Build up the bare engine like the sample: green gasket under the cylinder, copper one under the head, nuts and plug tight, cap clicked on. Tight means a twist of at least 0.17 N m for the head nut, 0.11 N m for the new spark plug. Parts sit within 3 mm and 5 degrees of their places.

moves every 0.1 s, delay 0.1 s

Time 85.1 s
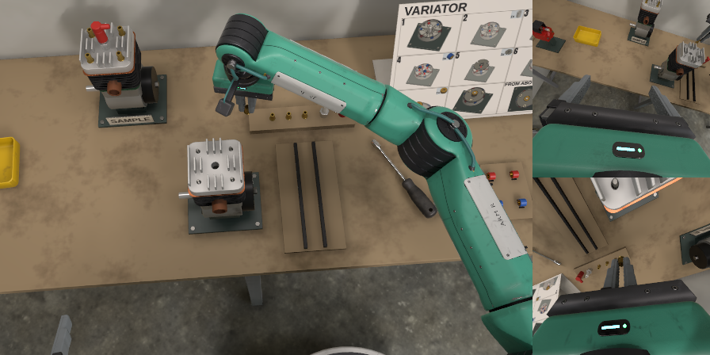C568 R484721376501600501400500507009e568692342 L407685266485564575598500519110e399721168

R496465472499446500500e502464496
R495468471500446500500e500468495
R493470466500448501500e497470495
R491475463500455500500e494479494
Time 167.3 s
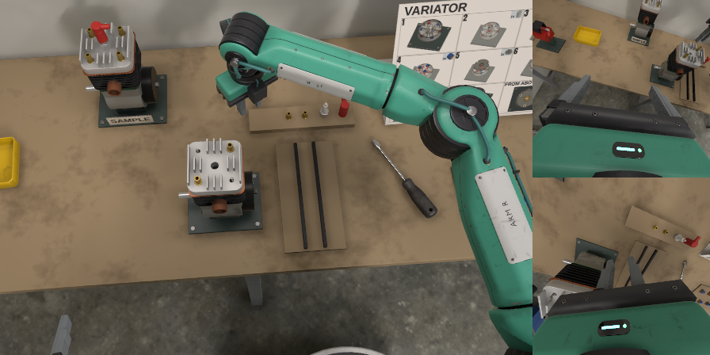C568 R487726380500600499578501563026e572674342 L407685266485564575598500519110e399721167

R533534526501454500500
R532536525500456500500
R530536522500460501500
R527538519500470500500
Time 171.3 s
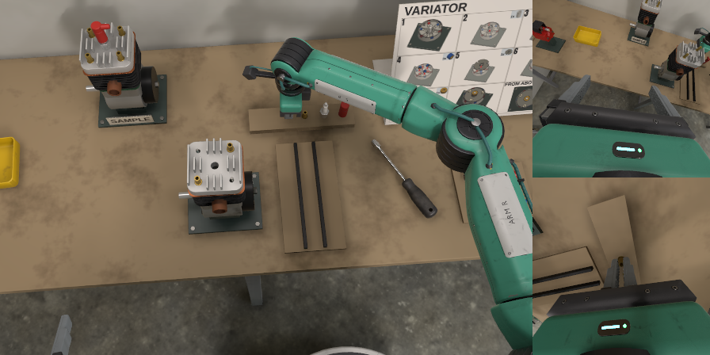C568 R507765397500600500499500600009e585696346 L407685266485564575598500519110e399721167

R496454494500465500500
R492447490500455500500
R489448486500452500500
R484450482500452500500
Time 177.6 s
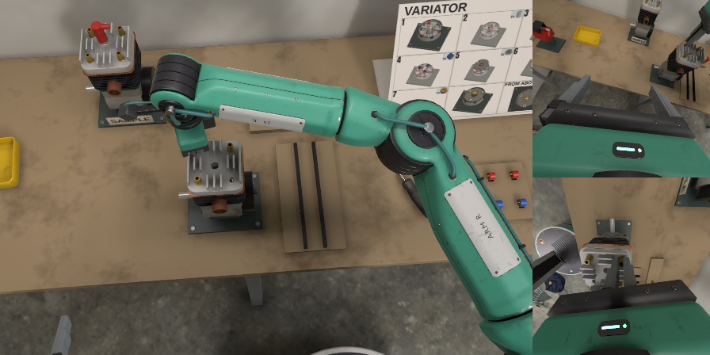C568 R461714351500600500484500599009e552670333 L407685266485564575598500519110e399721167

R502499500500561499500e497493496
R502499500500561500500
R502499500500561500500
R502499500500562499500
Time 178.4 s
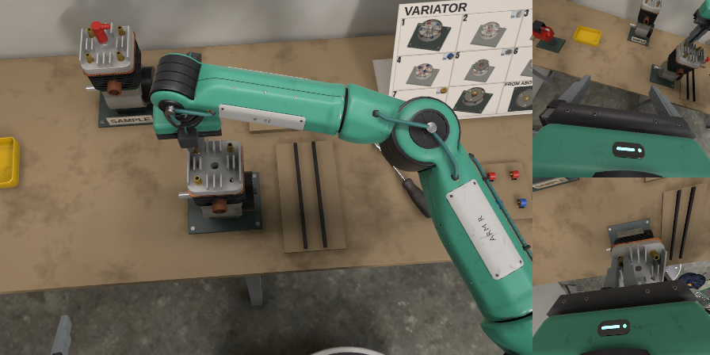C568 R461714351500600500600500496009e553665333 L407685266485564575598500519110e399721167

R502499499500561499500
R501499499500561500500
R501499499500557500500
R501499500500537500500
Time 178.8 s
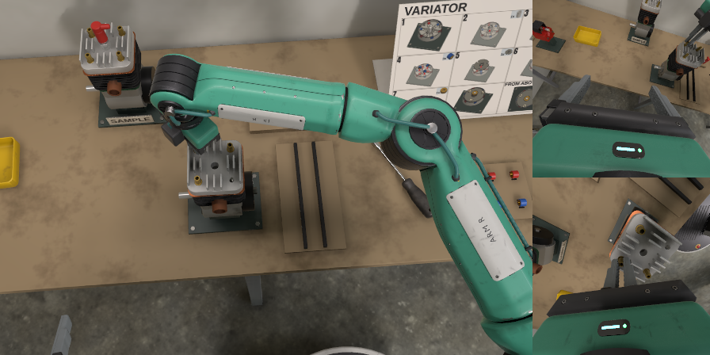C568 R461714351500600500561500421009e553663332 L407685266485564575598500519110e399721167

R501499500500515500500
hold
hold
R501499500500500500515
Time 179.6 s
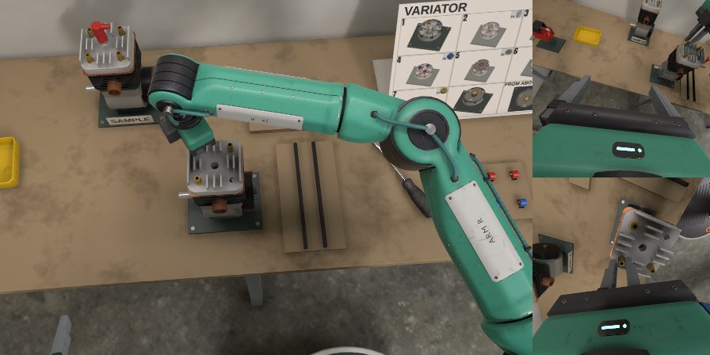C568 R461714351501600500561500421017e552663331 L407685266485564575598500519110e399721167

R502499500500439501500
R502498500500439500500
R502499500500440500500
R501500500500439501500
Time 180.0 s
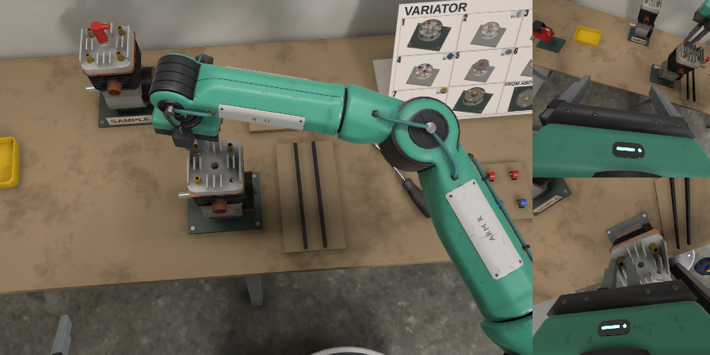C568 R461714351500600500599500484017e553665332 L407685266485564575598500519110e399721167

R501500500500439501500
R502499500501439501500
R502498499500439501500
R502499499500440500500
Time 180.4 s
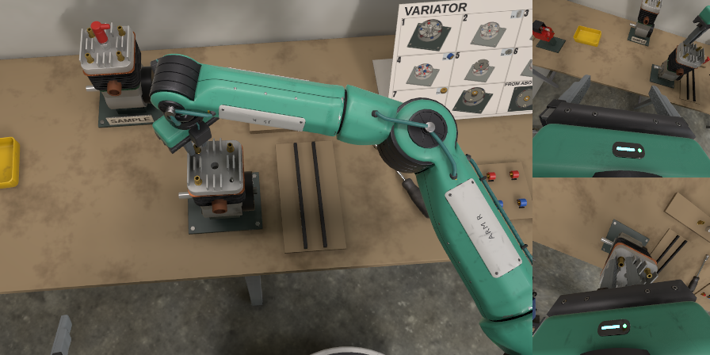C568 R461714351500600500568500573017e553668333 L407685266485564575598500519110e399721167

R502500500500439500500
R501500499500439500500e497502498
R502499500500439501500
R502498499500439501500
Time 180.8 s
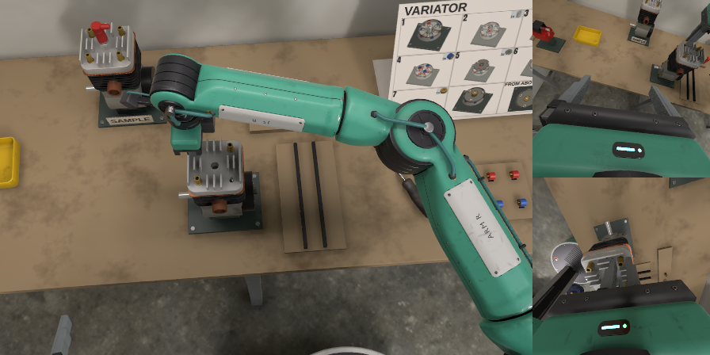C568 R461714351500600500488500599017e552669333 L407685266485564575598500519110e399721167

R502499500500439500500
R501499500500439500500
R501499499500439500500
R502499499500440501500
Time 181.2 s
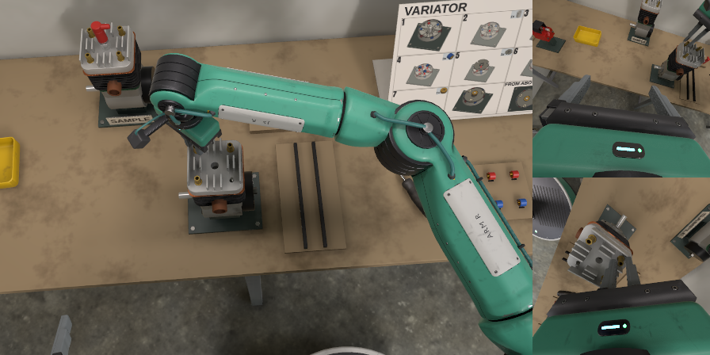C568 R461714351500600500416500554017e552670333 L407685266485564575598500519110e399721167

R502499499500440501500
R502499500500440500500
R501500500500439500500
R501500500500438500500
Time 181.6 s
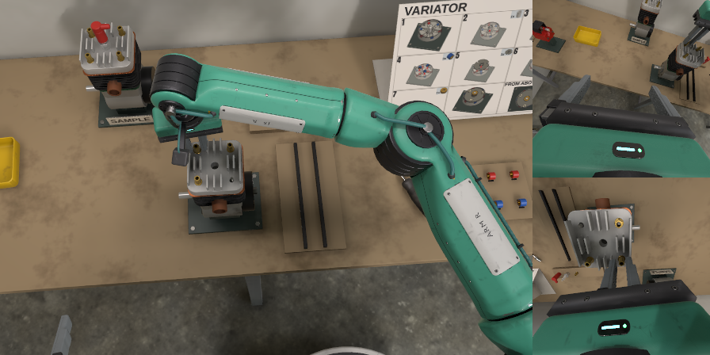C568 R461714351500600500404500471017e552672334 L407685266485564575598500519110e399721167

R502499500500443500483
R502499499500464500500
R502499499500490500500
R502499500500522500500
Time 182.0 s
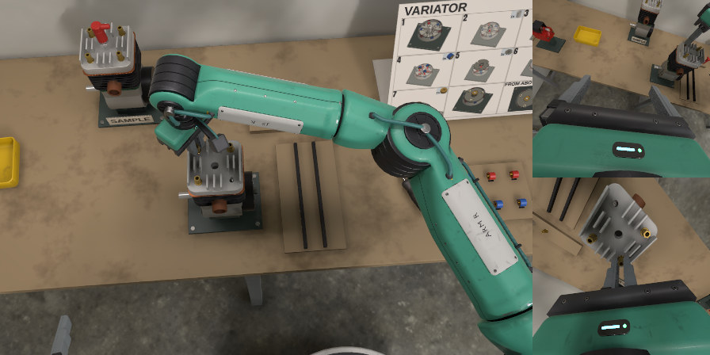C568 R461714351501600500441500419009e552673334 L407685266485564575598500519110e399721167

R502499500500546500500
R502499500500558500500
R502499500500560500500
R502499500500561500500
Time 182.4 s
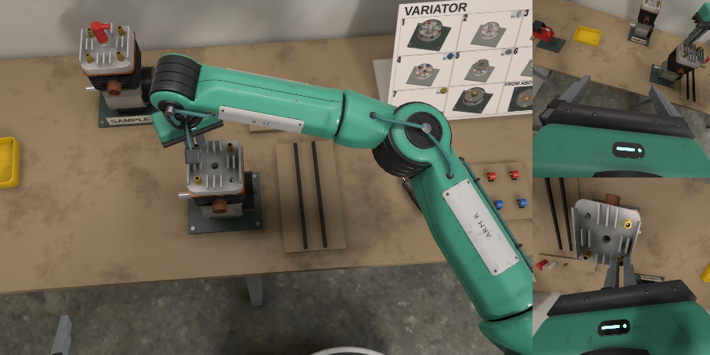C568 R461714351500600500404500471009e552672334 L407685266485564575598500519110e399721167

R502499499500561500500e498494498
R502499499500561500500
R502499499500561499500
R501499500500561499500
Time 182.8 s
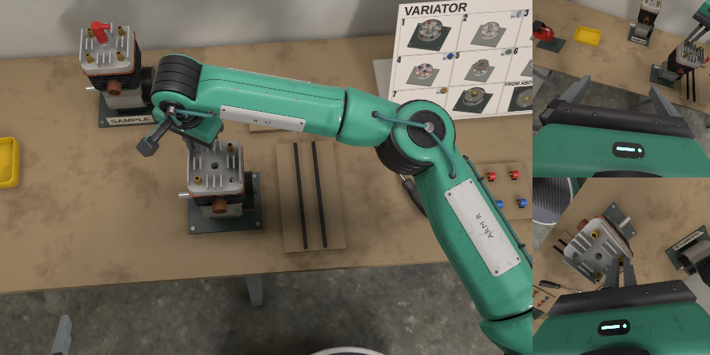C568 R461714351500600500416500555009e553670334 L407685266485564575598500519110e399721167

R501499500500561500500
R501499500500561500500
R501499500500561500500
R501499500501560500500
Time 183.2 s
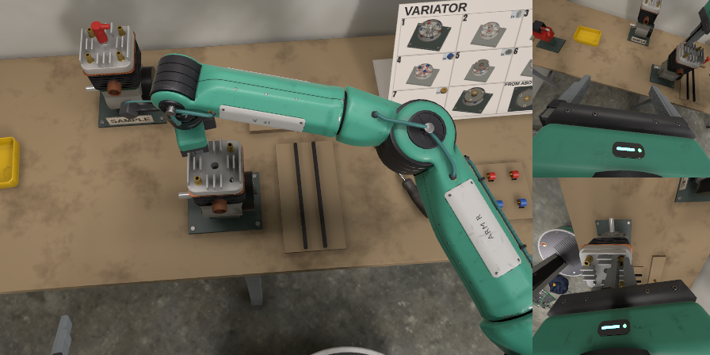C568 R461714351500600499488501599009e552669333 L407685266485564575598500519110e399721167

R501499500501561500500
R501499500501561500500
R501499501500561500500
R501499501500561500500
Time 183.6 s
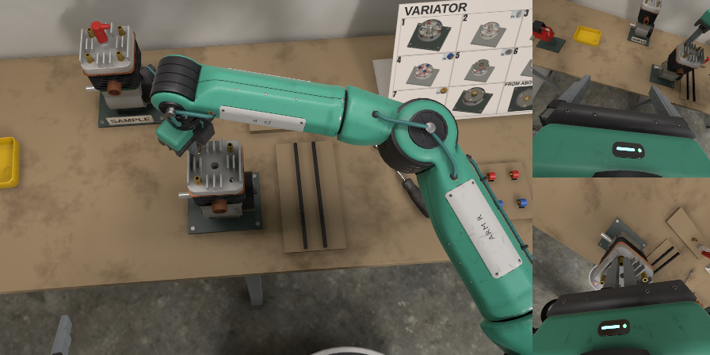C568 R461714351500600500568500574009e553668333 L407685266485564575598500519110e399721167

R501499501500561500500
R501499501501561500500
R501499501501561500500
R501499501500561500500
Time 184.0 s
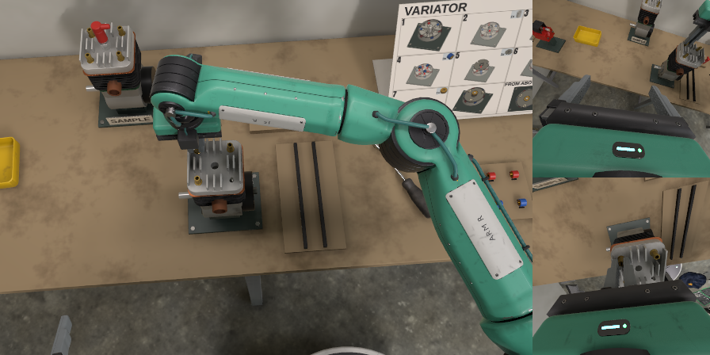C568 R461714351500600500600500495009e553666333 L407685266485564575598500519110e399721167

R502499501500561500500
R502499501500561499500
R502499501500557499500e496492495
R502499501500537500500
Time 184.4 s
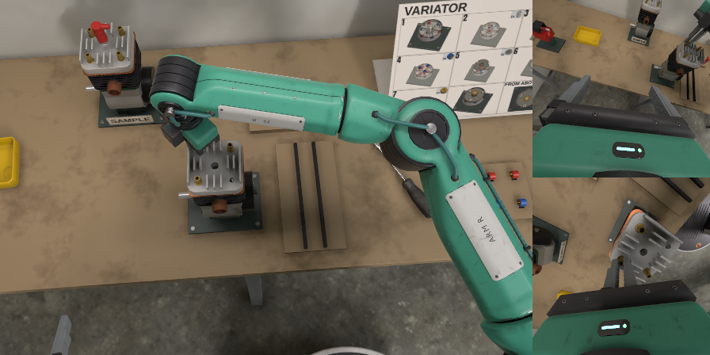C568 R461714351500600500569500427009e553664332 L407685266485564575598500519110e399721167

hold
hold
hold
R502499500501500500515
R502499500501497500508
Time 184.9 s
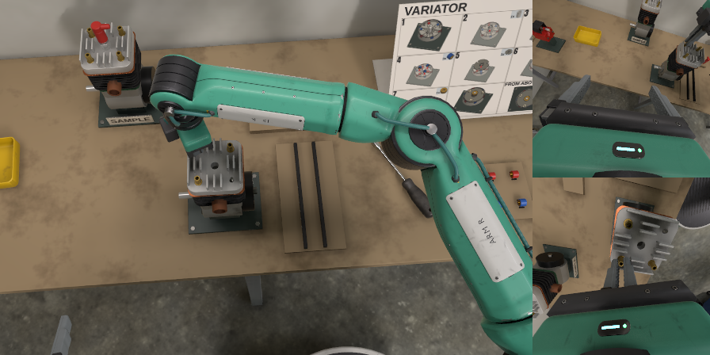C568 R461714351500600500541500409009e553662331 L407685266485564575598500519110e399721167

R502499500500476500500
R502499500500453500500
R502499501500440500500
R502499501500439500500
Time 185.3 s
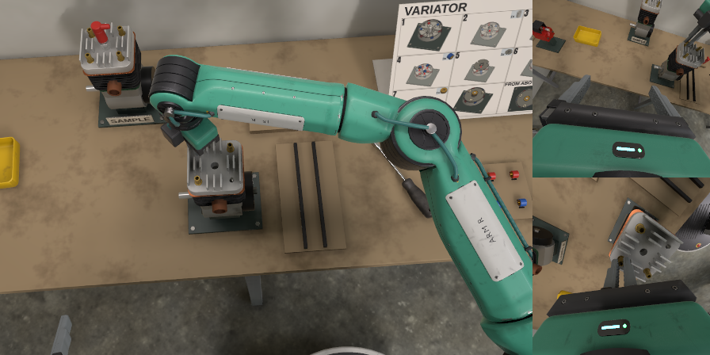C568 R461714351500600500576500435017e553663332 L407685266485564575598500519110e399721167

R502499500500439501500
R501499498500439501500
R502499499501439501500
R501499499501439500500
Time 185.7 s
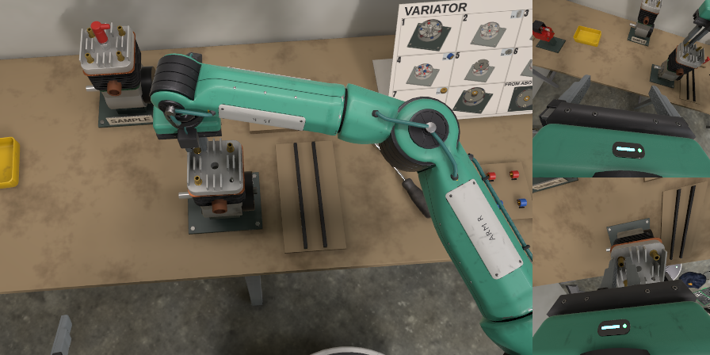C568 R461714351500600500599500516017e553666333 L407685266485564575598500519110e399721167

R502499500500439500500
R501499500500439500500
R502499500500439501500
R502499499500439501500
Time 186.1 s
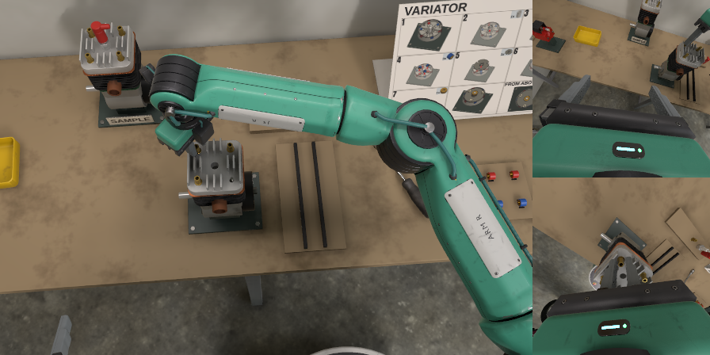C568 R461714351500600500551500586017e552668333 L407685266485564575598500519110e399721167

R502499499500439500500
R501499499500439500500
R501499500500440500500
R502499500500439500500
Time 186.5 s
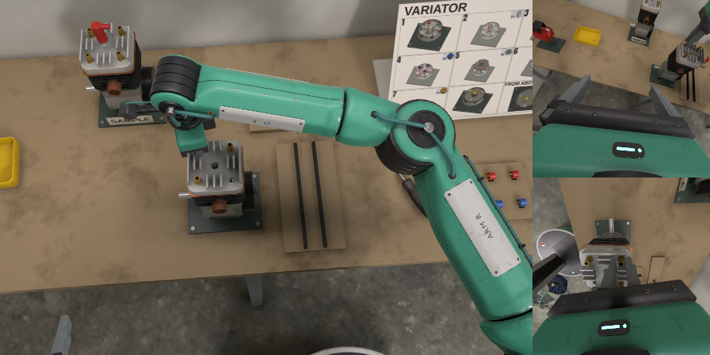C568 R461714351500600500466500594017e552670333 L407685266485564575598500519110e399721167

R502499500500439500500
R502499499500439500500
R502499499499439501500
R502499499499439501500
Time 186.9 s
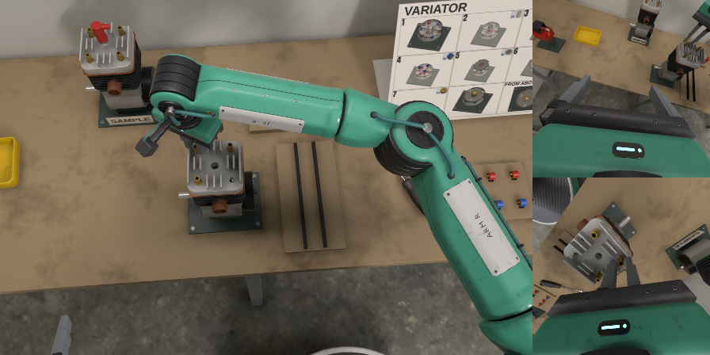C568 R461714351500600500406500535017e552671334 L407685266485564575598500519110e399721167

R502499500500439500500
R501499500501439500500
R501499499500439500500
R502499500500443500483
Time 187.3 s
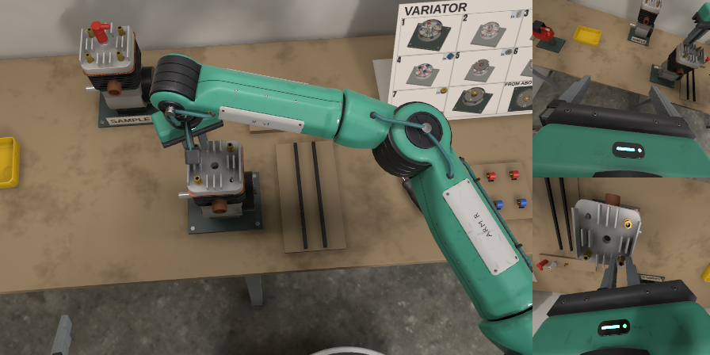C568 R461714351500600500413500451017e552672334 L407685266485564575598500519110e399721167

R502499500500463500500
R502499500500490500500
R502499500500522500500e498497498
R502499500500546500500
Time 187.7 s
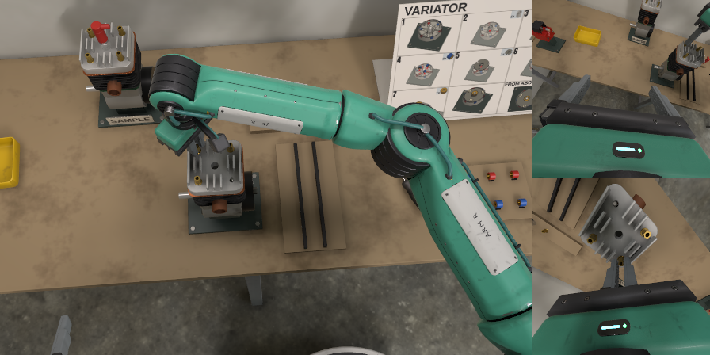C568 R461714351501600500438500422010e552673334 L407685266485564575598500519110e399721167

R502499500500558500500
R502499500500561500500
R502499500500561500500
R502499500500561500500
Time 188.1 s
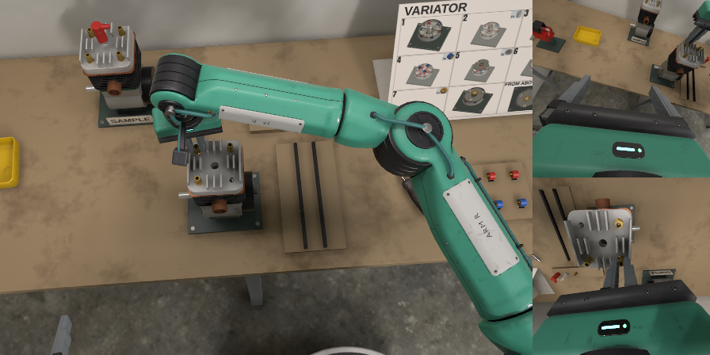C568 R461714351500600499400500492010e552672334 L407685266485564575598500519110e399721167

R502499500500561499500
R502499500500561499500
R502499500500561500500
R501499500501561500500
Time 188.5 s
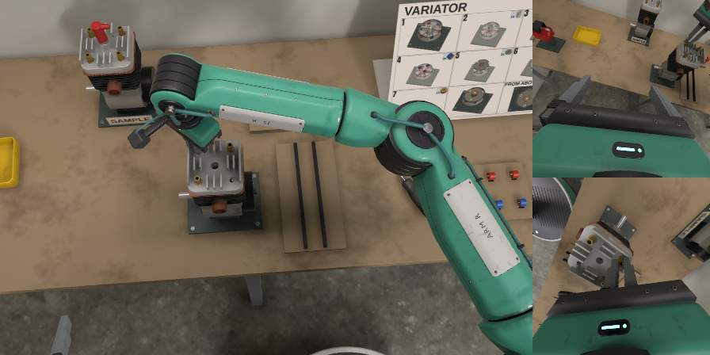C568 R461714351500600499422501563010e552671334 L407685266485564575598500519110e399721167

R501499500500560499500
R501499500500561500500
R501499500501561500500
R501499500501561500500e498493497
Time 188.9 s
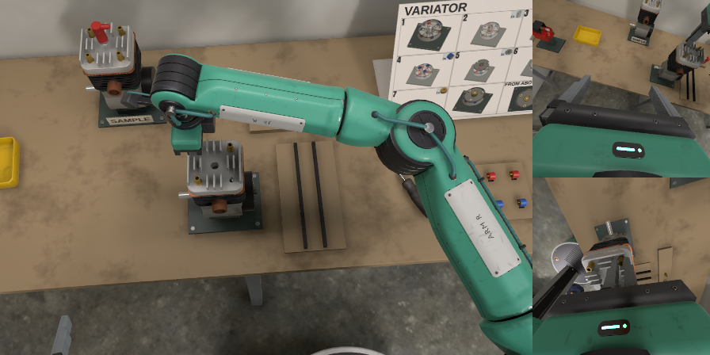C568 R461714351500600500509500600010e552670333 L407685266485564575598500519110e399721167

R501499500500561500500
R501499500500560500500
R501499500500561500500
R501499500500561500500
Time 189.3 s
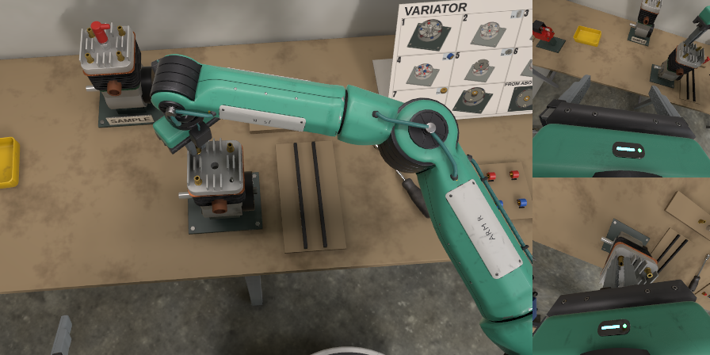C568 R461714351500600500582500557010e553667333 L407685266485564575598500519110e399721167

R502499501500561499500
R502499501500561499500
R502499500501561499500
R502499500501561499500
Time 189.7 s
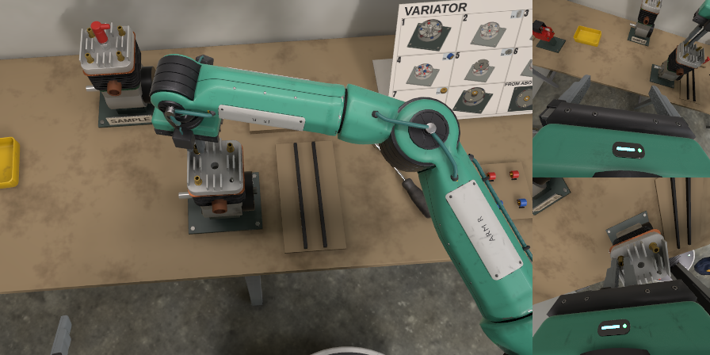C568 R461714351500600500599500484010e553666332 L407685266485564575598500519110e399721167

R502499500500561500500
R502499500500557500500
R502499500500536500500
R502499500500515500500
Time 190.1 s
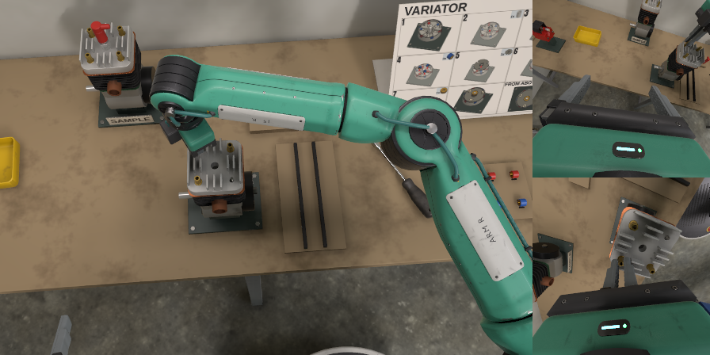C568 R461714351500600500547500411010e553663332 L407685266485564575598500519110e399721167

hold
hold
R502499500500500500514
R502499500500497500507
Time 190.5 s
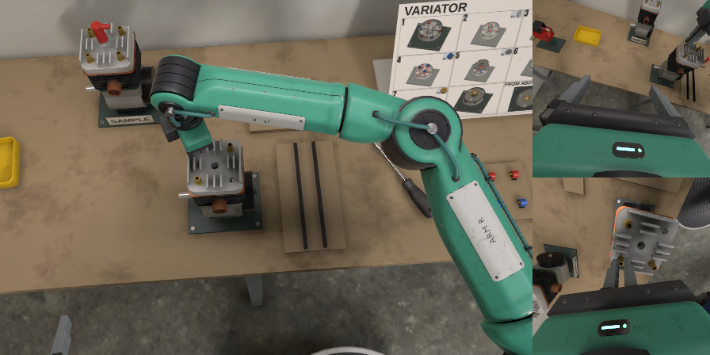C568 R461714351500600500542500409010e553663332 L407685266485564575598500519110e399721167

R502499500500476500500
R501499499500453500500
R501499499500441500500
R501499500500439500500
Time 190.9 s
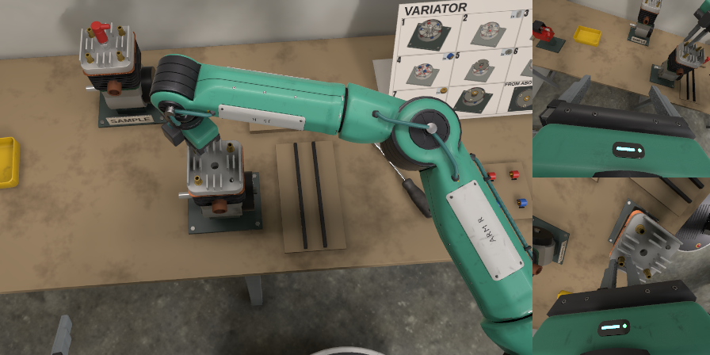C568 R461714351500600500576500435017e553664332 L407685266485564575598500519110e399721167

R502499500500439501500
R502499499500439501500
R502499499501439501500
R501499499501439500500
